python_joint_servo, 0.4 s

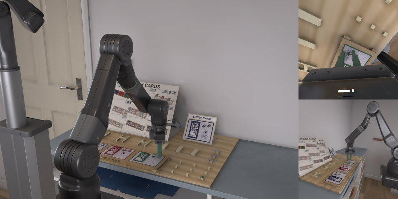R joints 3 43 93 0 44 57, 527 -92 45, 0 0 -100, -86 -50 0, 22. Torso joints 486. Base. Camera -761 -711 756, 85 44 -30, 46 -89 -2
arm.servo_j([0.057, 0.754, 1.626, 0.001, 0.759, 0.987])
arm.gripper.move(0.022)
torso.move(0.486)
base.move(0.000, 0.000, 0.000)

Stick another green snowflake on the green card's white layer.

arm.servo_j([0.057, 0.774, 1.629, 0.001, 0.737, 0.982])
arm.gripper.move(0.026)
